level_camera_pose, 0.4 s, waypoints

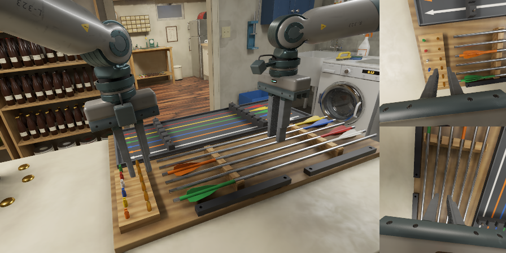R 218 282 523, 0 100 0, -35 0 94, 24. L -132 273 392, 6 100 2, 93 -6 37, 25. Base. Camera 373, -3 42 91, 100 7 0
R555571381500600500465500594024 L467568348506600502593494537025 B500500500

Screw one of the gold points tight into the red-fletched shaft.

R554570381500600500465500594024 L467569348500600500594500535025
